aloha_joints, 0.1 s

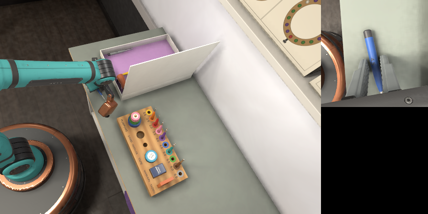R joints 7 -9 128 21 64 77, 513 13 796, 2 32 -95, 100 -7 0, 20. Camera 230 -516 1743, 43 25 -87, 74 -64 18
[0.129, -0.165, 2.240, 0.363, 1.113, 1.342, 0.18]

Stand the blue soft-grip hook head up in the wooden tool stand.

[0.211, -0.146, 2.255, 0.553, 1.164, 1.170, 0.18]
